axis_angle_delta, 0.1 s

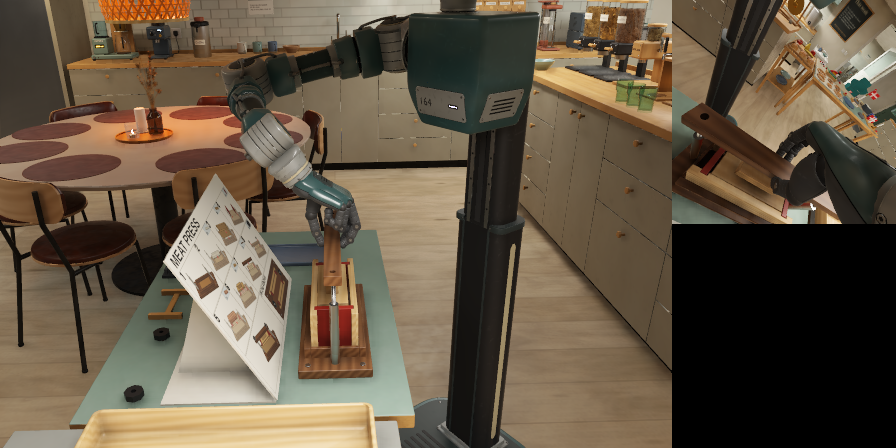R 377 30 189, -1 4 -100, -83 56 3, 25, tips 14 24 124, 24 64 126, 6 64 126, -10 43 56, -22 42 51. Base. Camera 913 835 622, -52 -77 -38, -82 57 -2

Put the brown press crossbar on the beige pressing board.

position: 0.0 0.0 -0.3; rotation: 0.32 -0.83 -0.46 0.1; gripper: 1.0; thumb: 0.1 1.8 -0.5; index: -0.1 -0.9 -0.3; middle: 0.0 -1.0 -0.4; ring: 0.0 0.0 0.0; little: 0.0 0.0 0.0
base: 0.0 0.0 0.0
